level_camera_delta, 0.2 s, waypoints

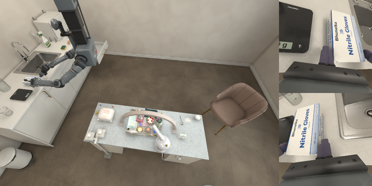R -1386 1278 1199, -73 68 -7, 2 12 99, 0. L -1409 1279 1038, -68 68 27, 26 -12 96, 0. Base. Camera 2246, 0 82 58, 100 0 0

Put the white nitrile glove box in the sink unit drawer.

R498504491500500500501 L501504508500500500500
